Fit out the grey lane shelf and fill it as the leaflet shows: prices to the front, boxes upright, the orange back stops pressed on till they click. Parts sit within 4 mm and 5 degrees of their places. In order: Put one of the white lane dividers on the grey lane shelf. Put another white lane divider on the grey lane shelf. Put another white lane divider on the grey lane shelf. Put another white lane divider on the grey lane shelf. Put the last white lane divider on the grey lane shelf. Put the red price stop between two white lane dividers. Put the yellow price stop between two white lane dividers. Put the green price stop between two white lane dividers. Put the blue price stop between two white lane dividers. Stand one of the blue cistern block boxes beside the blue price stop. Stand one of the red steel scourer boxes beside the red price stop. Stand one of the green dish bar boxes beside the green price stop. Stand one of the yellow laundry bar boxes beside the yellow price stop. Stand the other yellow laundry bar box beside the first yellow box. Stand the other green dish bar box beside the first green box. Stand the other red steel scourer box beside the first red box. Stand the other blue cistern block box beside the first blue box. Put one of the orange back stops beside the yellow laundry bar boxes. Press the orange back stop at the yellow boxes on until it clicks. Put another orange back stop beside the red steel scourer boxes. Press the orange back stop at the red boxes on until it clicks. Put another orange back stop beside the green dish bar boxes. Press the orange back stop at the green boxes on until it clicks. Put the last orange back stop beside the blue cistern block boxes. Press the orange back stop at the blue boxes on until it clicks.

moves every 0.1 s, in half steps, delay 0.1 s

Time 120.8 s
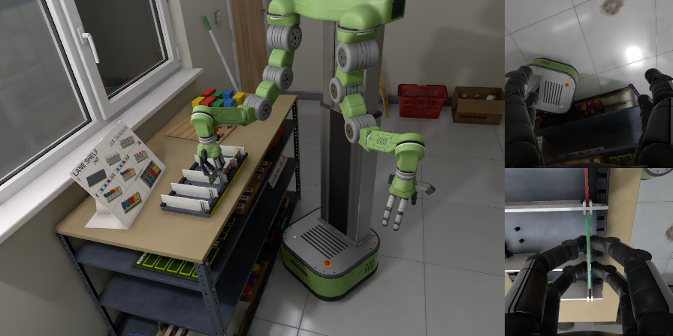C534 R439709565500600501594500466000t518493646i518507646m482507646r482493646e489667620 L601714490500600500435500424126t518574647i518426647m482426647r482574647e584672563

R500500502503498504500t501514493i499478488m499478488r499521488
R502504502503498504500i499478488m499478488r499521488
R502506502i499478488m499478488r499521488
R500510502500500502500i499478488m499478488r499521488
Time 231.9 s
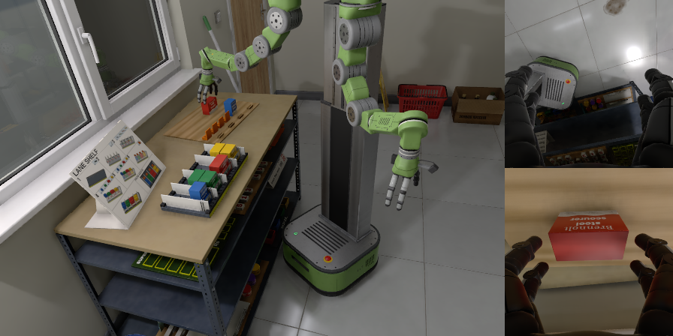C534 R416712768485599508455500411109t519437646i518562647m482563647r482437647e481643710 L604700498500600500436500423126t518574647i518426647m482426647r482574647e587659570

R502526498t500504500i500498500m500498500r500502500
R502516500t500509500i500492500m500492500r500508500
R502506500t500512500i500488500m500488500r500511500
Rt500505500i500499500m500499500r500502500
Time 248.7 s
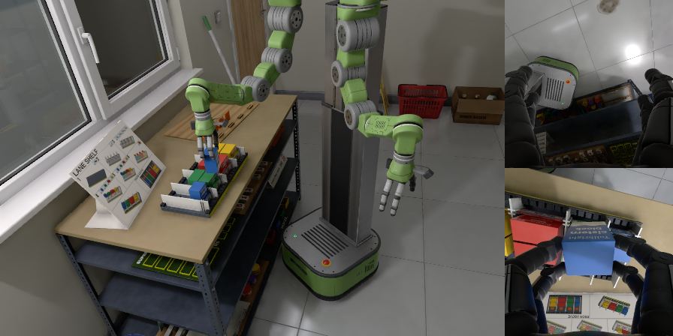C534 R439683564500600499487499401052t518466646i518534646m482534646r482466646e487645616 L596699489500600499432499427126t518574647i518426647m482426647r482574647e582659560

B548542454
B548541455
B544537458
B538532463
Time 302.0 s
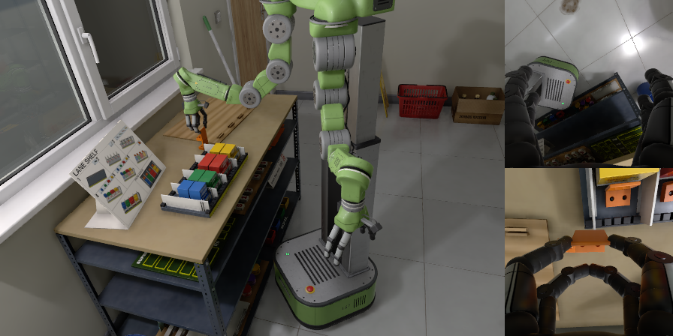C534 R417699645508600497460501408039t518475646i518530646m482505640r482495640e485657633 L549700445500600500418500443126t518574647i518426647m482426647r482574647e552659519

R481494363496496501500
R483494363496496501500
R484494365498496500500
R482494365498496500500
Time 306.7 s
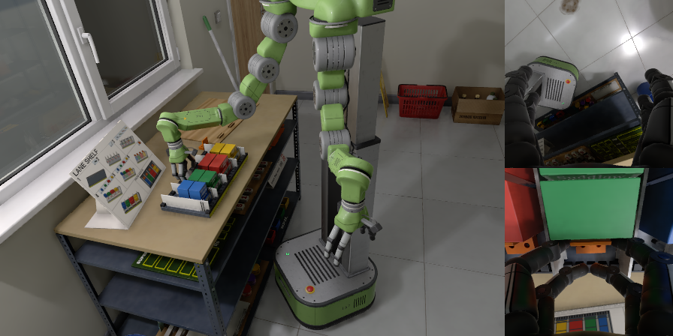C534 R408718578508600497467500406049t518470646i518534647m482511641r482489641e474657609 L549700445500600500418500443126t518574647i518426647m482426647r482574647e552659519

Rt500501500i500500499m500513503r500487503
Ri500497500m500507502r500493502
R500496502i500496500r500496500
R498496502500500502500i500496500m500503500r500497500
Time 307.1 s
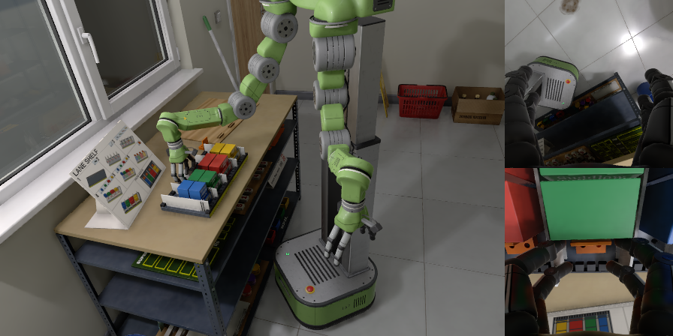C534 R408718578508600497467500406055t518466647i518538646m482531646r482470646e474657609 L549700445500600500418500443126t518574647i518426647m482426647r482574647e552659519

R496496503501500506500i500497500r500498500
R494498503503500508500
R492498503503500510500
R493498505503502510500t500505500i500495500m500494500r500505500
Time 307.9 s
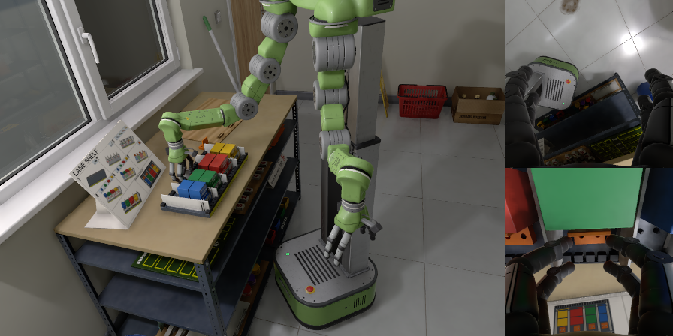C534 R405718579498600501466500406034t518476647i518526646m482525647r482475646e476658609 L549700445500600500418500443126t518574647i518426647m482426647r482574647e552659519

R498506502t500505500i500495500m500495500r500505500
R502510502t500504500i500495500m500495500r500505500
R502510502t500503499i500496499m500496499r500504499
R500510502t500508497i500489496m500489496r500511496
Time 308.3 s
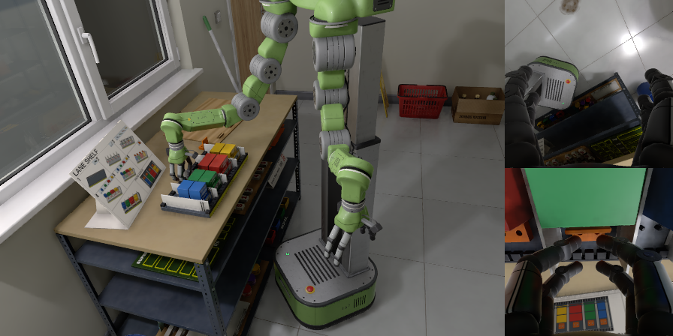C534 R404719579495600502466500406016t518485647i518517646m482516647r482484647e478659609 L549700445500600500418500443126t518574647i518426647m482426647r482574647e552659519

R500510502t500501499i500498499m500498499r500502499
R501510504t500498501i500501501m500502501r500498501
R502510502
R502510502
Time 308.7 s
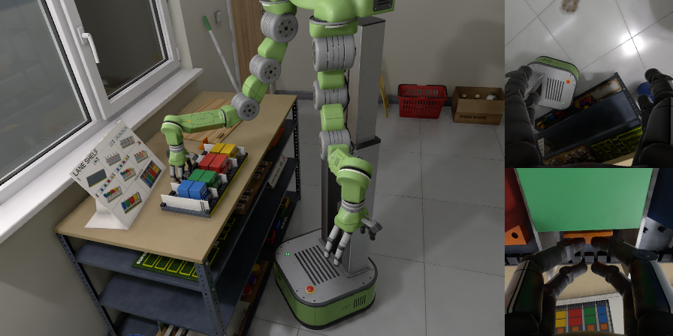C534 R404721579495600502466500406008t518488645i518511645m482511645r482489645e477659609 L549700445500600500418500443126t518574647i518426647m482426647r482574647e552659519

R502510502
R502510502
R500510502
R500512502
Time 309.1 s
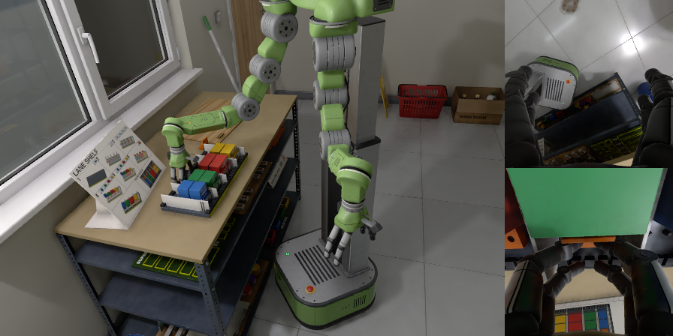C534 R404724579495600502466500406011t518486646i518513646m482514646r482486646e477659609 L549700445500600500418500443126t518574647i518426647m482426647r482574647e552659519

R503516504
R503520504i500502501
R503524504
R503528504i500501501m500499500r500501500
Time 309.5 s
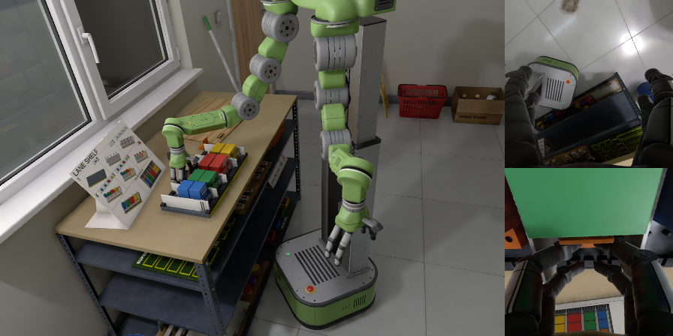C534 R404724578495600501466500406011t518486646i518513646m482514646r482486646e477658608 L549700445500600500418500443126t518574647i518426647m482426647r482574647e551659519

R503532504t500503499i500496499m500494498r500506498
R499502504t500507498i500490497m500488496r500511496
R501502504t500510497i500486495m500485494r500515494
Ri500489495m500490495r500510495
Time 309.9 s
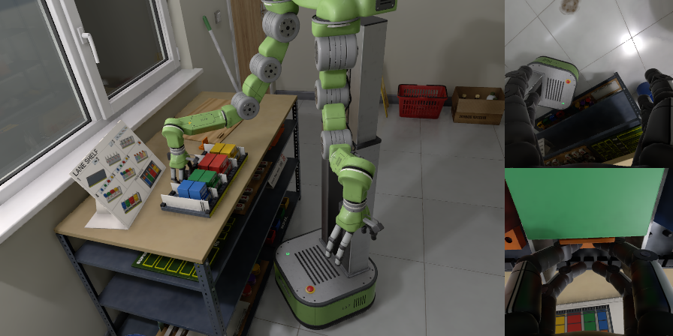C534 R404724579496600502466500406007t518488645i518510645m482509645r482491645e476658608 L550700445500600500418500443126t518574647i518426647m482426647r482574647e552659519

R502500502t500506498i500493496m500492496r500508496
Ri500493497m500491496r500509496
Rt500503499i500496499m500494498r500506498
R505488503t500494503i500510504m500508503r500492503
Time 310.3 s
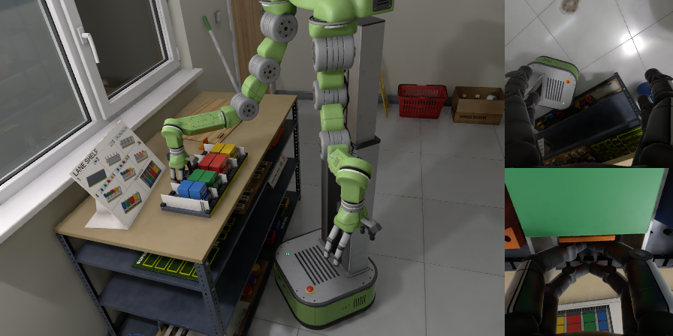C534 R403724579495600502466500406000t518492644i518504643m482506644r482494643e477659609 L549700445500600500418500443126t518574647i518426647m482426647r482574647e552659519

R503468504
R500446502
R500430502i500504501
R502438502t500499500
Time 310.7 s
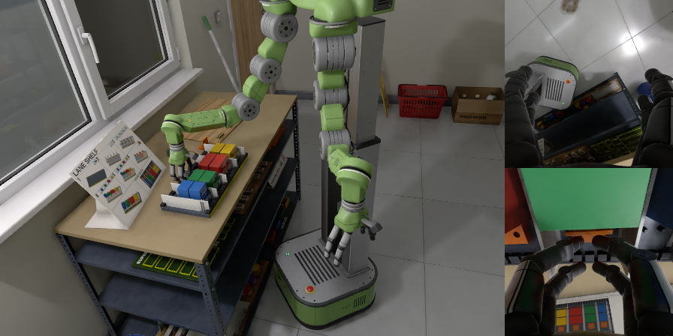C534 R404718579495600501466500406010t518487647i518513646m482512646r482488646e478659609 L549700445500600500418500443126t518574647i518426647m482426647r482574647e552659519

R502464502
hold
hold
hold
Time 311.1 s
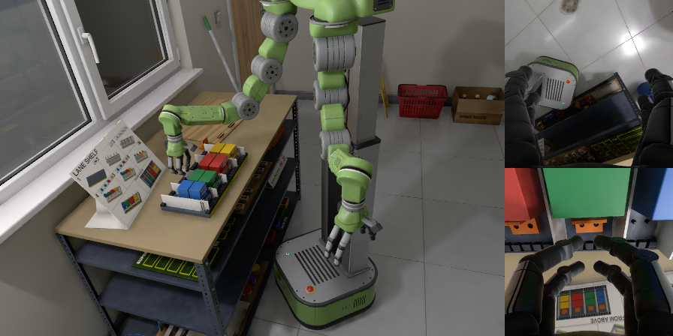C534 R404710579495600501466500406012t518486647i518514647m482513646r482486646e477658609 L549700445500600500418500443126t518574647i518426647m482426647r482574647e552659519

R503498522500502500500
R507494547500502498500t500497500i500503500m500503500r500497500
R510496579499504496500t500492500i500508500m500509500r500491500
R514500605497504496500t500487500i500513500m500514500r500486500
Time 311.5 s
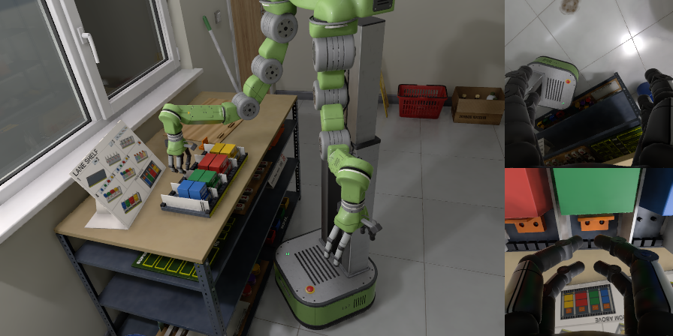C534 R404710583495600502465500406013t518486647i518514647m482514646r482486646e478659610 L549700445500600500418500443126t518574647i518426647m482426647r482574647e552659519

R517504625497506494500t500483500i500517500m500517500r500483500
R516504633497506494500t500485500i500516500m500516500r500484500
R516504635499506494500
R516506635499506494500
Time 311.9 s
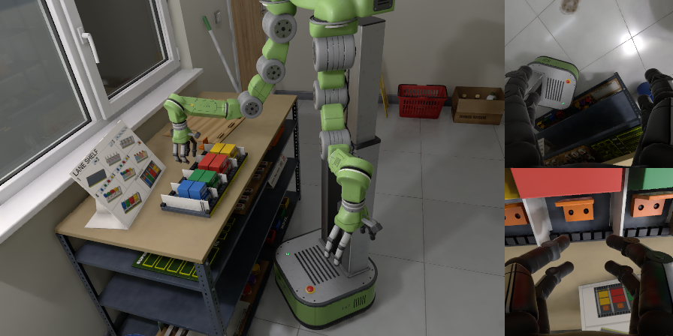C534 R407710607499600499462499408047t518468647i518531647m482531647r482469647e482662620 L549700445500600500418500443126t518574647i518426647m482426647r482574647e552659519

R516506635499506492500
R518504635499506492500
R519504637499506494500
R518506633499506494500
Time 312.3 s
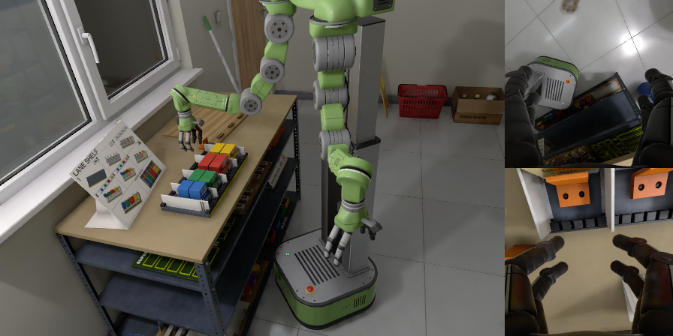C534 R410711635503600497458499409056t518464647i518536647m482536646r482464646e483662630 L549700445500600500418500443126t518574647i518426647m482426647r482574647e552659519

R515510625501504494500
R512514609501504496500
R510522577502504498500
R507524544
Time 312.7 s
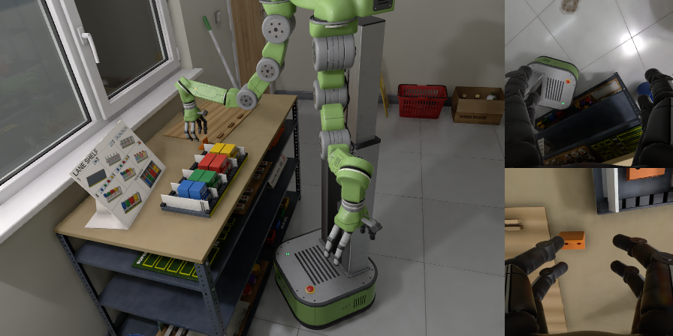C534 R413714660507600496455499411056t518464647i518536647m482536646r482464646e481660639 L549700445500600500418500443126t518574647i518426647m482426647r482574647e552659519

R505516518
hold
hold
R500498498500500500500
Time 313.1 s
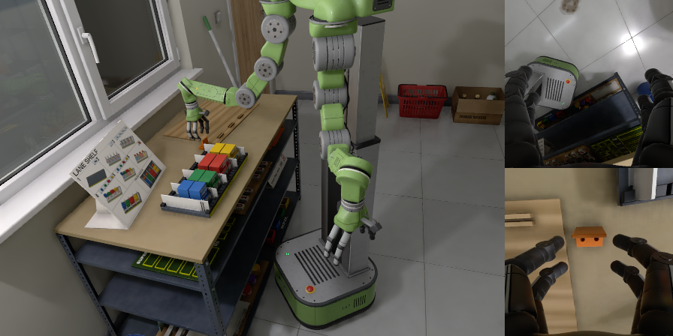C534 R414717666508600496454500411056t518464647i518536647m482536646r482464646e481660641 L549700445500600500418500443126t518574647i518426647m482426647r482574647e552659519

R500498500
hold
R502500502
R504510499
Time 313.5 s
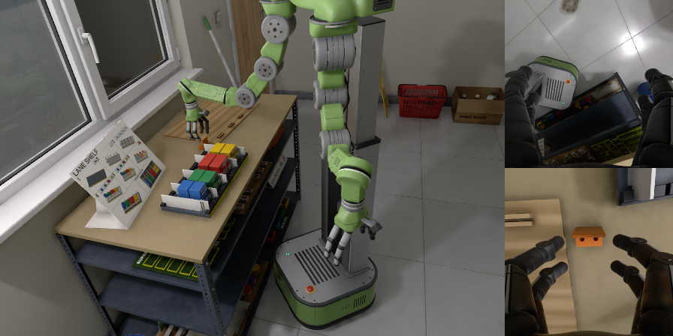C534 R414717666508600496454500411056t518464647i518536647m482536646r482464646e480660641 L549700445500600500418500443126t518574647i518426647m482426647r482574647e552659519

R504520497
R502524498500498500500
R502522500t500503500i500497500m500497500r500503500
R502516500t500509500i500492500m500492500r500508500
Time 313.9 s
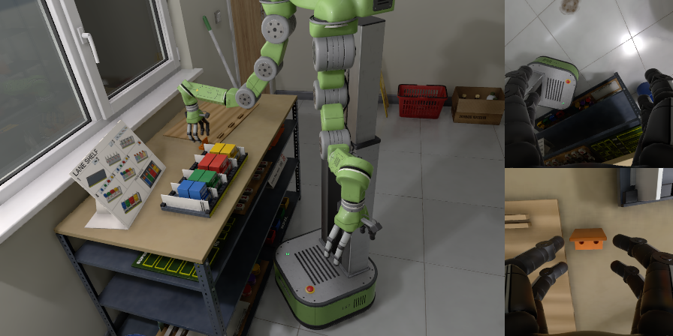C534 R414721666508600496454500411056t518464647i518536647m482536646r482464646e481660641 L549700445500600500418500443126t518574647i518426647m482426647r482574647e552659519

Rt500512500i500488500m500488500r500512500
Rt500512500i500488500m500488500r500512500
R504500499t500501500i500499500m500496500r500504500
Rt500512496i500482495m500487496r500513496
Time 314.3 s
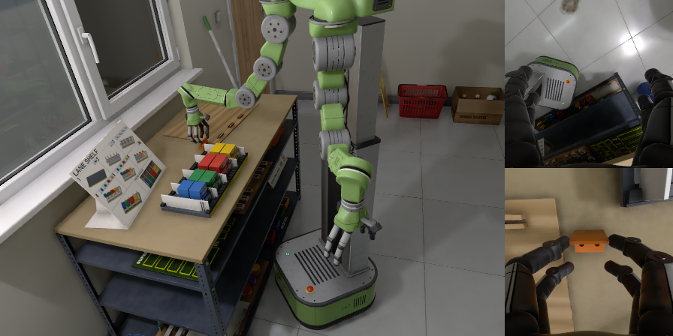C534 R414723666508600496455500411042t518472647i518530647m482526647r482474646e481660641 L549700445500600500418500443126t518574647i518426647m482426647r482574647e552659519

Rt500523491i500466486m500473488r500527488
Rt500531486i500456478m500464481r500536481
Rm500474486r500526486
Rt500534485i500453477m500481490r500519490
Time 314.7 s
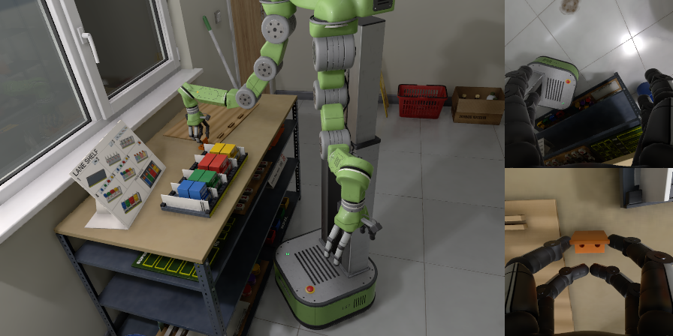C534 R414723666508600496455500411040t518474646i518529646m482505639r482495639e481661641 L549700445500600500418500443126t518574647i518426647m482426647r482574647e552659519

R502498500
hold
hold
R502480500
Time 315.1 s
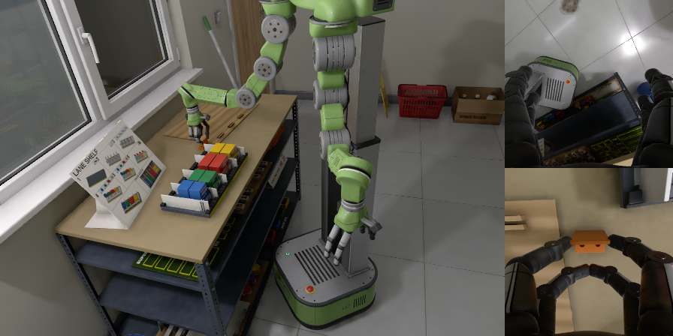C534 R414723666508600496455500411039t518474646i518529646m482505639r482495639e481661641 L549700445500600500418500443126t518574647i518426647m482426647r482574647e552659519

R502458500
R502428498
R500410490
R495410456
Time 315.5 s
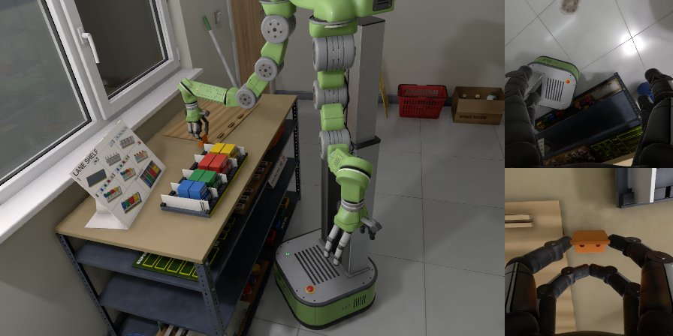C534 R414715665508600496454500411039t518474646i518529646m482505640r482495639e481660641 L549700445500600500418500443126t518574647i518426647m482426647r482574647e552659519

R490424421500498498500
R486450391500496498500e492480463 Le500502500
R484472377498494498500t500532486i500454477
R483486373
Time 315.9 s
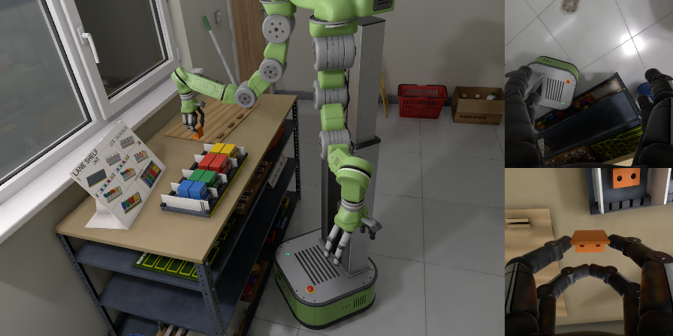C534 R412700651507600497455501410039t518474646i518529646m482505640r482495639e480657636 L549700445500600500418500443126t518574647i518426647m482426647r482574647e552660519

R485492375498496500500
R485492375498496500500
R486492377498496500500
R484490377498494500500
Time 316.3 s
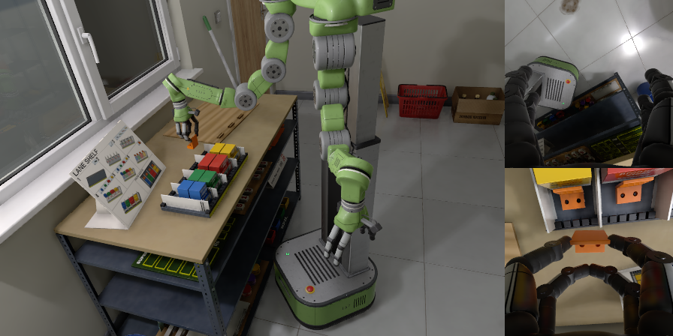C534 R409698625508600497458501409039t518474646i518529646m482505640r482495639e478656627 L549700445500600500418500443126t518574647i518426647m482426647r482574647e552660519

R483492375
R485492375498496500500
R485492375498496500500
R484490377498496500500
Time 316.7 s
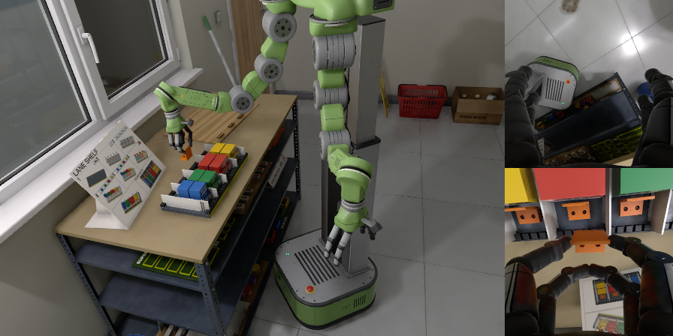C534 R405696599508600497461501408039t518474646i518529646m482505640r482495639e473654617 L549700445500600500418500443126t518574647i518426647m482426647r482574647e552660519

R484492377498496500500
R484498377496496503500
R486510381496496503500
R487530401498496502500
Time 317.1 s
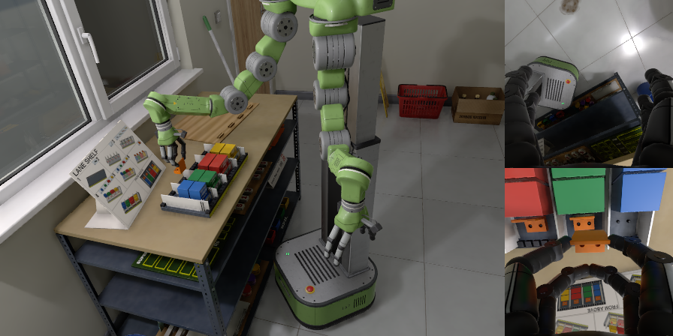C534 R402696573509600497464501407039t518474646i518529646m482505640r482495639e466648604 L549700445500600500418500443126t518574647i518426647m482426647r482574647e552660519

R491548427
R496552460496498503500
R498542488
R501524504
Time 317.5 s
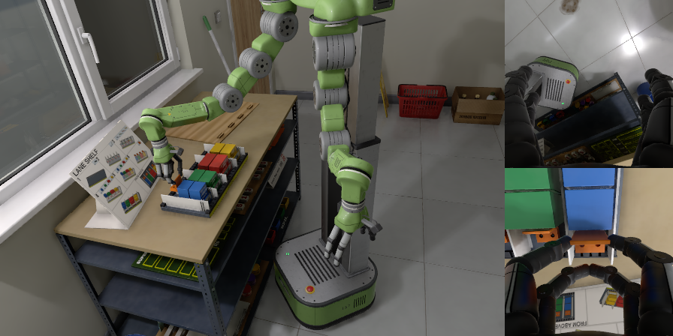C534 R400704556509600498467501406039t518474646i518529646m482505640r482495639e462641595 L549701444500600500418500443126t518574647i518426647m482426647r482574647e552660519

hold
hold
hold
hold
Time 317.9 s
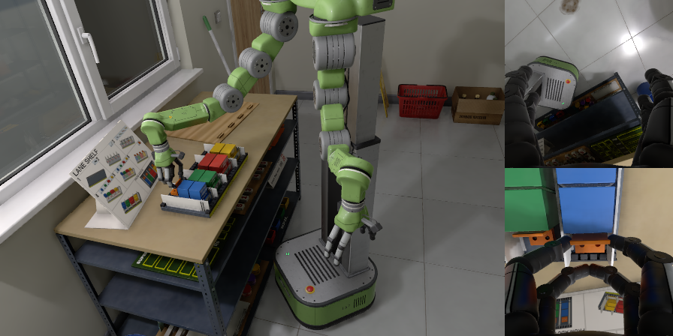C534 R400707556508600496467499406039t518474646i518529646m482505640r482495639e463642596 L549700445500600500418500443126t518574647i518426647m482426647r482574647e552659519

hold
R501498504
R501498506
hold
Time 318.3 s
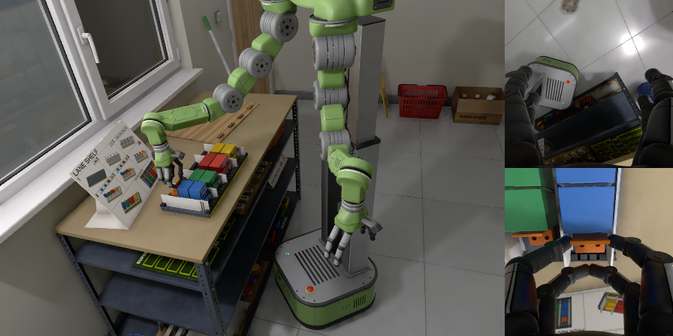C534 R400707556508600496467499406039t518474646i518529646m482505640r482495639e463642596 L549700445500600500418500443126t518574647i518426647m482426647r482574647e552659519

hold
hold
hold
R501504504500500498500
R501508506499500496500
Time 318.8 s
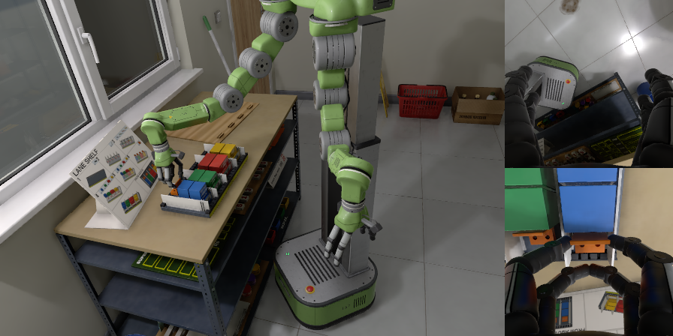C534 R400707556508600496467499406039t518474646i518529646m482505640r482495639e463642596 L549700445500600500418500443126t518574647i518426647m482426647r482574647e552659519

R501508506
R503508504
R503510504
R503510504
